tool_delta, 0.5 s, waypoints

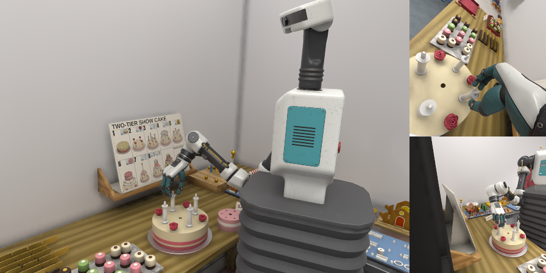R -107 527 1144, -3 100 0, -80 -2 -60, 28, tips 15 25 125, 24 69 125, 6 68 125, -10 40 65, -22 39 59. Base. Camera 691, 1 25 97, 100 -4 0

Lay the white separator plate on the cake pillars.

R500501453500500500499t500500500i500500500m500501500r500500500l500500500 B500500500
